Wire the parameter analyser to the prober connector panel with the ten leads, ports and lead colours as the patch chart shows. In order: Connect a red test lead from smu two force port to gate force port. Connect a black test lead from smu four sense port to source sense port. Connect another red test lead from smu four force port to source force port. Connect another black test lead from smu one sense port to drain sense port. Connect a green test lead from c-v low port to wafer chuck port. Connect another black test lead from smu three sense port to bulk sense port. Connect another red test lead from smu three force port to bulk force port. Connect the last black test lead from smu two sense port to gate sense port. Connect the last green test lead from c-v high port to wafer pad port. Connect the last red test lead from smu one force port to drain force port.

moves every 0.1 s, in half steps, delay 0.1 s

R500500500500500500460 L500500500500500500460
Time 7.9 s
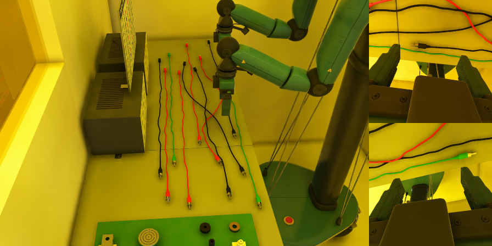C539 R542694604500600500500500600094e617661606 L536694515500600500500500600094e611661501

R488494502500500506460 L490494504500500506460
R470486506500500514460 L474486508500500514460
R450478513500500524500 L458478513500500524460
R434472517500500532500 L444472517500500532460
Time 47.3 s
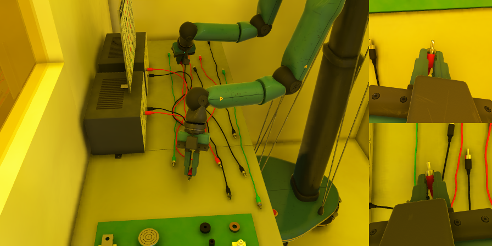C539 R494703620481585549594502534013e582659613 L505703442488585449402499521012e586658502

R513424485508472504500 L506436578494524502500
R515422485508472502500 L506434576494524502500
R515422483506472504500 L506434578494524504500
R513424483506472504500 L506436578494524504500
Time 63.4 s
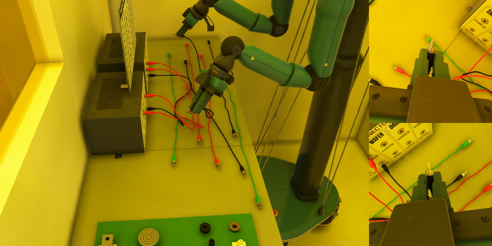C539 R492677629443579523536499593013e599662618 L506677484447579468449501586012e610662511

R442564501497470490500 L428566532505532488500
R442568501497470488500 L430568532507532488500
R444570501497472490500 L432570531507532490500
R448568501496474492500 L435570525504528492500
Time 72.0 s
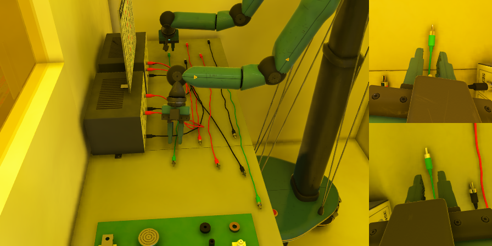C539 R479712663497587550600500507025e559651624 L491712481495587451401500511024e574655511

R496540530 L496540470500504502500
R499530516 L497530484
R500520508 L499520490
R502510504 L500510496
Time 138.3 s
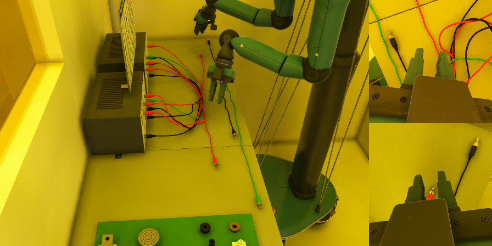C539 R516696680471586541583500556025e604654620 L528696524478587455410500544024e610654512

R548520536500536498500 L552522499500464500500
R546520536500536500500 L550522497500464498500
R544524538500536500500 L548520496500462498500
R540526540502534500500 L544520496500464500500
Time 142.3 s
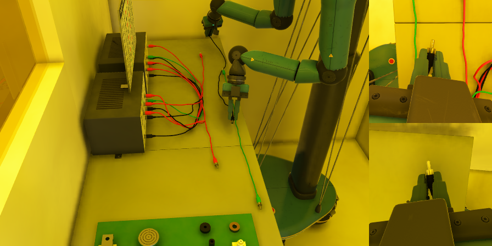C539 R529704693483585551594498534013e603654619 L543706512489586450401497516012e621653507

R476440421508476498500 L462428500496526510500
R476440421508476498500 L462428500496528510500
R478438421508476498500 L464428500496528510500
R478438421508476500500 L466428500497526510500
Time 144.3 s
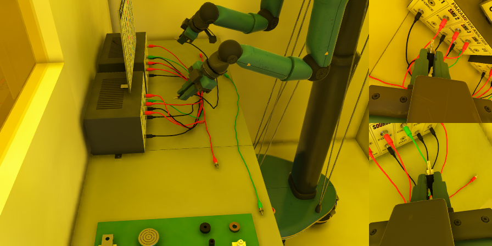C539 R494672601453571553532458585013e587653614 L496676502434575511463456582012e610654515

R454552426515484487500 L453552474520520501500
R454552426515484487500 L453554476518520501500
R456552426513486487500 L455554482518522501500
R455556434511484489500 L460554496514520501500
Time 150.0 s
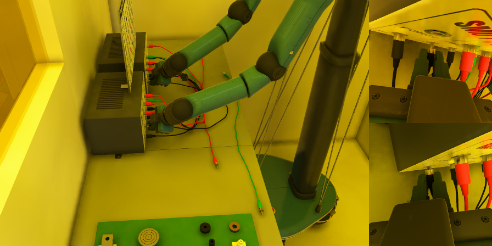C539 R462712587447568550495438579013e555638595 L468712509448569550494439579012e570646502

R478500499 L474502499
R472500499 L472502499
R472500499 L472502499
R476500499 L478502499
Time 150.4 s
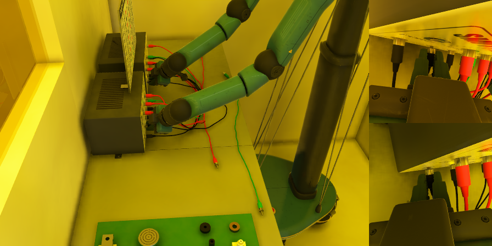C539 R462712587448569551495438578013e551635593 L466712509447568550495438579012e567644502

R494500500 L492500500
R504500500 L504500500
R508500500 L506500502
hold
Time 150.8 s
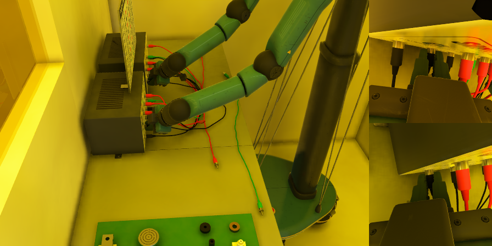C539 R461712587447568550495438579013e554637594 L465712509447569550495439579012e569645502

hold
R500500500500500500512 L500500500500500500512
R498500500 L496500500
R498500500
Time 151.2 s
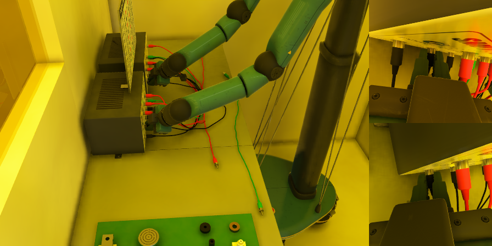C539 R461712587446568550495438579013e554637595 L465712509446568550495439579012e569645502

hold
hold
hold
R500498500
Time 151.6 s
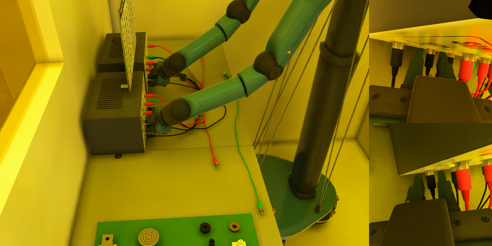C539 R461713587446568550495438579025e554637594 L465712509446568550495439579024e568645502

hold
hold
hold
R510492495 L512490493
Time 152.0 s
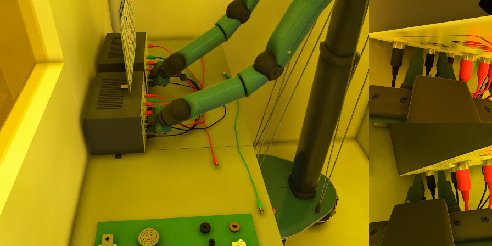C539 R461712587446568550495438579025e553637594 L465712508446568550495439579024e568645502

R523480485 L525476483
R537464474496506500500 L541458472494492498500
R546450464490510499500 L554442461486484497500
R550442458486514501500 L560436453482480497500
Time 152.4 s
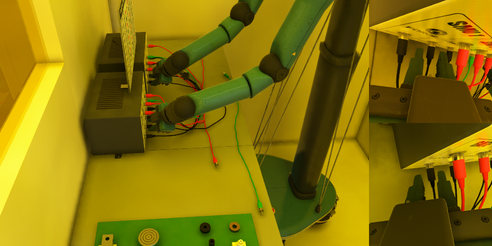C539 R465708584447569550496439580025e559640595 L470707505446570547492440580024e576648503

R552440459484518501500 L561438449482476495500
R556450471482522501500 L561458449482472491500
R561466487482526503500 L559480451485468489500
R564484505486528507500 L558496453489468489500
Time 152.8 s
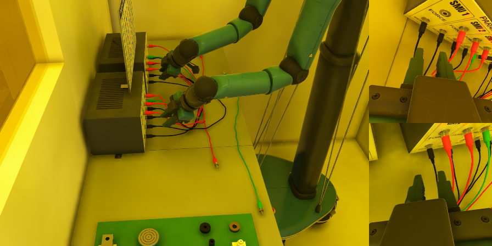C539 R477696575453574547507450586025e567644596 L484695494442577526475452584024e592653508

R565498521488528507500 L558504455491468490500
R567506529488528507500 L558508457489466489500
R566510533488530509500 L558510459489466489500
R566512533490530507500 L560512457491466490500
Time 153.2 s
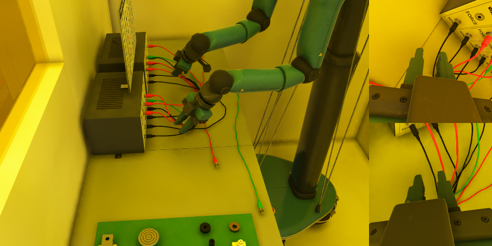C539 R491694579459577548528461588025e577649602 L497695483444583505450462578024e603654512

R566510533490528507500 L560512457491466488500
R565510531490528507500 L558512457491468488500
R565512531488530507500 L560512457491468488500
R566512533488530507500 L560510457491466490500
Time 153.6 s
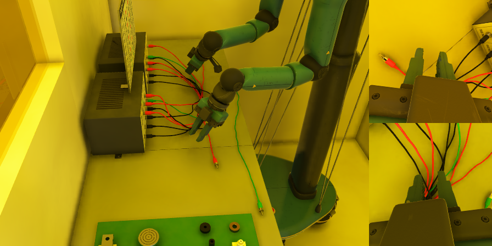C539 R506696586464579550549471582025e587652610 L510697474453587486429473565024e610654516

R566512533490528509500 L562510459491466490500
R566510533490528509500 L562510459489466487500
R567510531488528507500 L562510459489466487500
R565512531488528507500 L562510461491466488500
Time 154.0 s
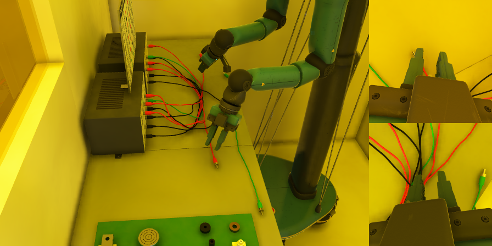C539 R521699593470582549568483571025e597654619 L524700464467589468413484546024e615654518

R565512531490530507500 L564510461491466488500
R565512531490530507500 L564510459491468488500
R565512531490528507500 L564510457491468490500
R567512531490528507500 L570512453492466492500
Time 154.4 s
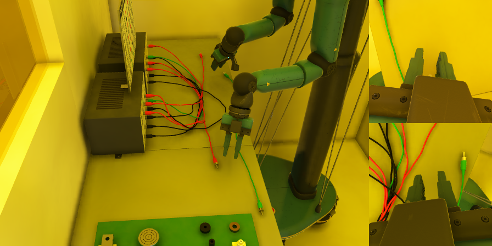C539 R536701600475584548583493555025e607654629 L538702455485588456403494522024e617653520

R565514531492528506500 L577512450494466492500
R553516525496526502500 L568512453496474494500
R539514518498520500500 L552512463498482498500
R522508509500510500500 L527508477500490500500
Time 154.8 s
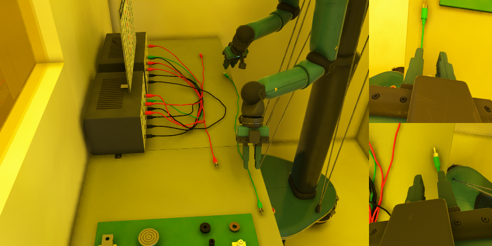C539 R549705607482586547593500536025e614652638 L554705445501587450400500499024e617653522

L508502492
hold
hold
R496516510500496500500 L499512480
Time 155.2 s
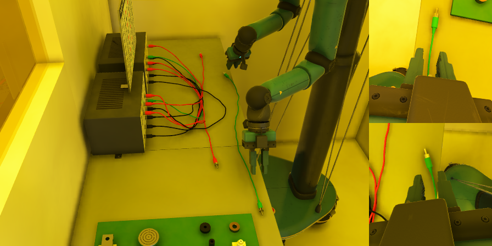C539 R552706608484586548595500532025e615651639 L558706442503587451400500495024e617653523

R491534522500490500500 L500528458498498500500
R487548529500486500500 L501540440
R484554533500486500500 L500546430500498500500
R487548527500488500500 L499548438
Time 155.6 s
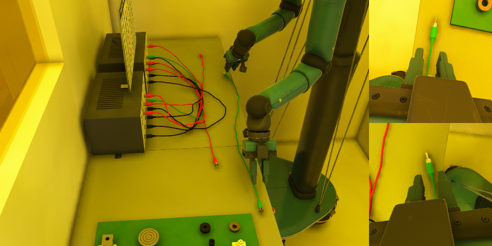C539 R550713612481586547592500538025e618650640 L558711434503586450400500494024e612654520

R491538518 L500546452
R496528510 L501534472
R496520506 L501522488
R498510504 L502510498
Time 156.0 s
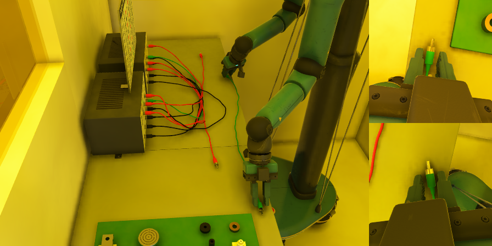C539 R548722616479586546590500543025e620650639 L558721423504587450400500493024e605654513

L500502500
hold
hold
hold
hold
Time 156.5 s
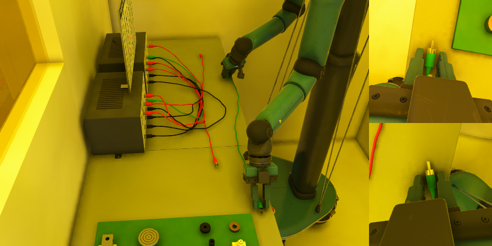C539 R548723617478586545590500543024e620650638 L558723422504587450400500493024e605654512

L498500500
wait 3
R500502502500500500482 L498500500500500500482
hold
L500500500
hold
hold
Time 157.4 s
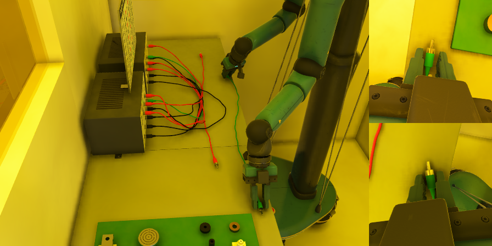C539 R548723617478586545590500543014e620650638 L558723422503587450400500493019e605654512

hold
hold
hold
R500484496500494500500 L500480506500508496500
R499464490500486500500 L497458514500518494500
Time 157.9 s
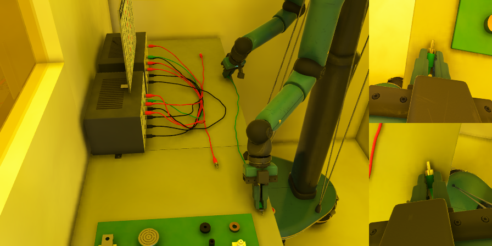C539 R548723617478586545590500543013e620650638 L558723422503587450400500493012e605654512

R495446490500482502500 L495438526498526492500
R487432489500478504500 L492426540498532492500
R472426493500478506500 L487422553499534490500
R460426498500480508500 L481422561499534490500
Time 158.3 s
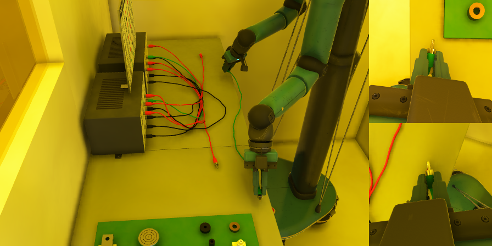C539 R546711614471586542584502555013e623649642 L556710428499586449401506512012e610654518

R454426500501480510500 L473426567498532492500
R452426500501480512500 L464432570496530494500
R454426500499480512500 L458440574496526496500
R454424500499480510500 L454446578496522500500
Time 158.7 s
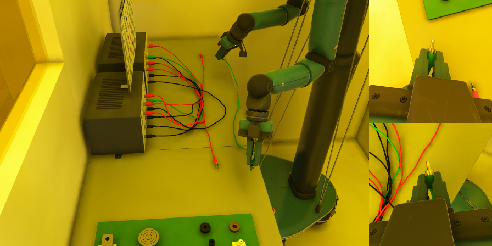C539 R537695614459584536574507567013e625649640 L551693443492585448407512536012e617653523

R454424500499480510500 L450452580496518502500
R454426502499480512500 L448456581496516504500
R454426502499480512500 L444458581496516504500
R452426500499480510500 L444460581496516504500
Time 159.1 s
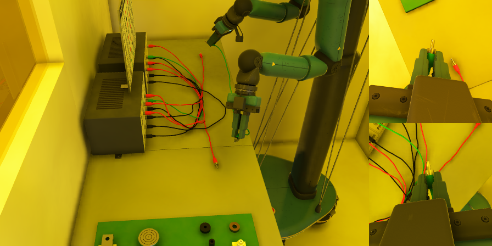C539 R526678614447580528561513578013e625649636 L540682460483583447414514548012e622653520

R446434501497478510500 L442460581496516504500
R440444505494476510500 L442458583496516504500
R437464511490476507500 L444458583496514504500
R435486515488476507500 L444458583496514504500
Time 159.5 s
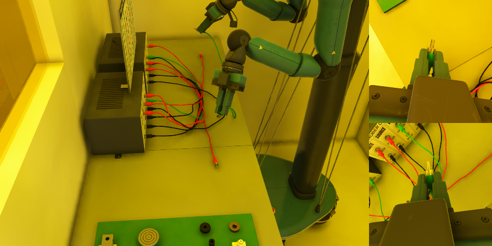C539 R515663615438577516546519587013e620652629 L528673479475580446420514558012e618653515

R435510521484476505500 L442458583496516504500
R437528523482478501500 L442458583496516504500
R441542525480480499500 L442460583498516504500
R447552525480482497500 L442464585498518504500
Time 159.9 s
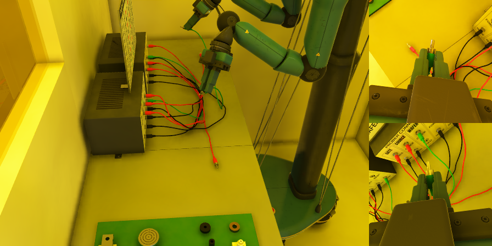C539 R500664619434575495529531590013e611653622 L516663497466577446427514567012e605654514

R449556525480484497500 L442476587500520502500
R449556523480484497500 L439492589502524500500
R449554523480482497500 L438510587504528500500
R449554523480482497500 L438526585508532498500
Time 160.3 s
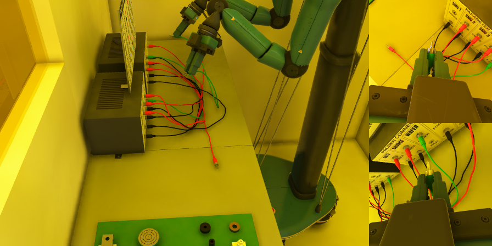C539 R488677624438574474517545588013e599654622 L502658516457576452438514577012e592653520

R449556523480484497500 L440544581512534495500
R451556520482484497500 L444558575512534493500
R458556504486484497500 L448564569514534493500
R465558486492486498500 L451566568514534493500
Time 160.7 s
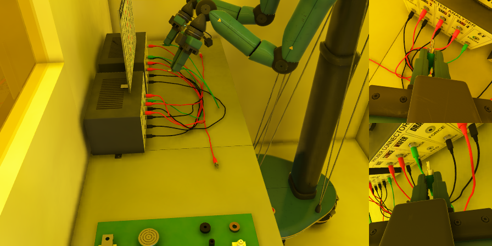C539 R476689629444570455507558581013e584652628 L489667534451581469459510591012e585651523

R473556473496488498500 L453568564514532493500
R480554463498490500500 L451570556512530495500
R484552457500492500500 L450572538510526497500
R484550457500492500500 L453572520506520496500
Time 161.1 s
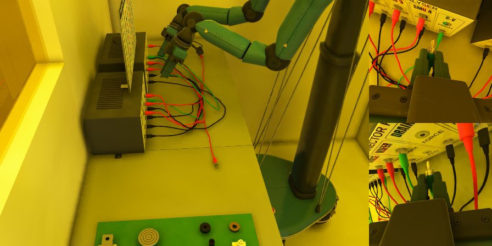C539 R469702624450568446499562579013e574650631 L478682549450586488482503598012e579649525

R486542465500492500500 L462560506504512498500
R489532475502494500500 L472546501502506500500
R497516486 L484526497
hold
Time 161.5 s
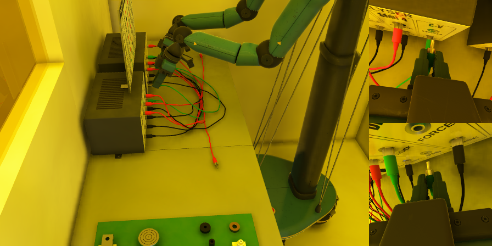C539 R466712616453568444495561579013e567648630 L469696552451587496493500600012e573647526

R502498500
hold
hold
R500500500
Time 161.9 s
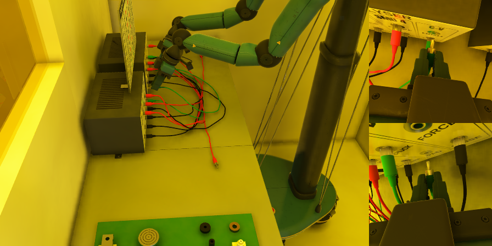C539 R466712616453568444495561579013e567648630 L469697551451587496493500600012e573647526

R496500500 L496500500500502500500
R488500499 L490498499
R484500499 L486498499
R484500499 L484498499
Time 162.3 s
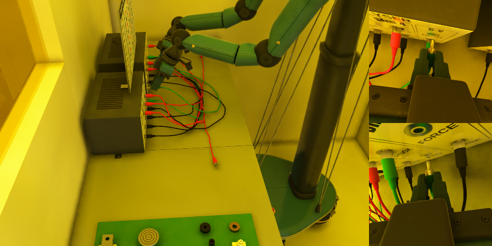C539 R465712616453568444495561579013e566647630 L468697551451587497494500600012e572646526

R482498499 L482500499
R480498499 L478498499
R474500499 L468500498
R468500498 L464502498
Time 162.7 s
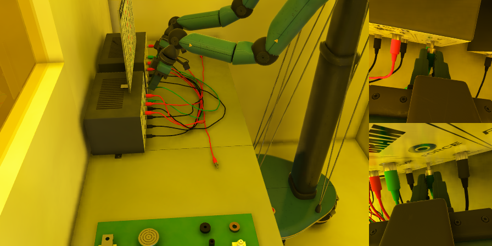C539 R462712615454569444495561579013e561645631 L465696551451587496494501600012e569645527

R470500498 L468502498
hold
R486500501 L484502501
R502500502 L498502502
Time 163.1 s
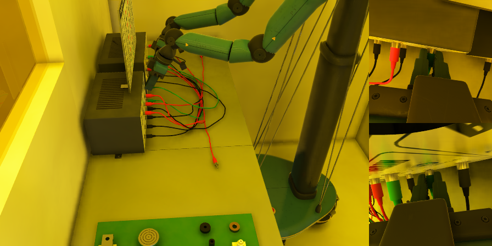C539 R459712615454569444495561579013e557643632 L463696551452588496494501600012e565643528

R508500500 L504502502
R508500500 L504500500
hold
hold
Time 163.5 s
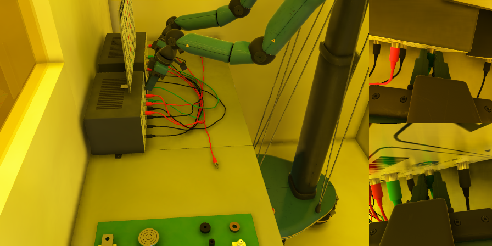C539 R459712615453568444495561579013e560645631 L463696551451587497494500600012e568645527

hold
hold
R502500502500500498512 L498500500500500500512
R498500502 L496500502
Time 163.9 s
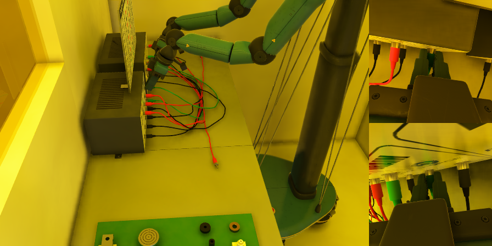C539 R459712615453568444495561579013e560645631 L463696551450587497494500600012e568644527

hold
hold
hold
hold
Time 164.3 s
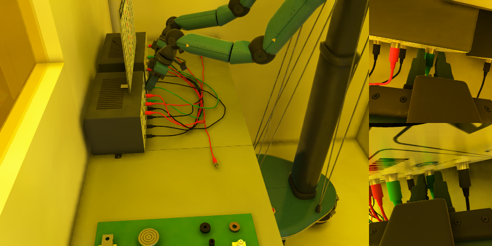C539 R459712615453569444495561579022e559644631 L462696551450587497494500600024e567644527

hold
hold
L500500498
hold
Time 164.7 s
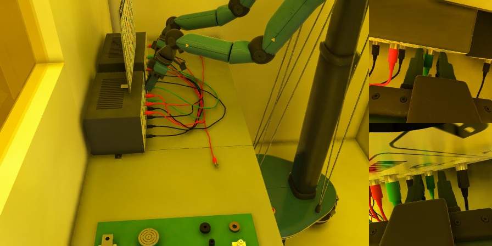C539 R459712615453569444495561579025e559644631 L462696551450587497494500600024e567644528

R504496502 L504496500
R513486511 L514484501
R527472523502502500500 L532472502500496500500
R540452538508508500500 L554466503500484500500
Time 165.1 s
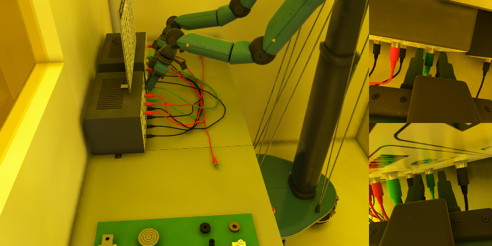C539 R460711616453569444495561579025e561645631 L463695551450587497494500600024e568645527

R548440548514516501500 L568470501500474500500
R549436553518522499500 L569480489500468500500
R550444551518526497500 L561492475500464500500
R546464542516530495500 L550504460500464500500
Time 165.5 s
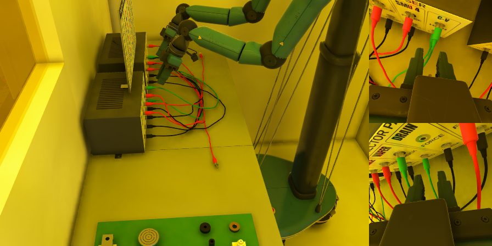C539 R470699626448574457505553585025e576651629 L476689550452587488477500597024e578649526

R540484532514532493500 L543510450500464500500
R539498524512534491500 L539514444500464500500
R541504520512534491500 L539514442498464500500
R541508518512532491500 L541514440498464500500
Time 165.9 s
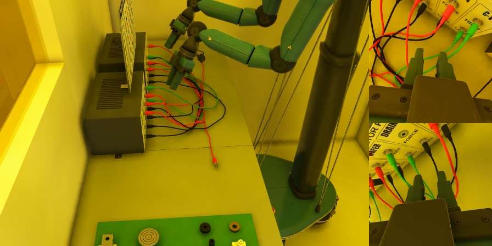C539 R480694634444580479528542586025e589653625 L487691540456587476451499587024e585651523

R541510518510532491500 L541514442500466500500
R539510516510534491500 L539514442500466498500
R539510516510534491500 L539514442500464498500
R541512516510532491500 L539514442500464500500
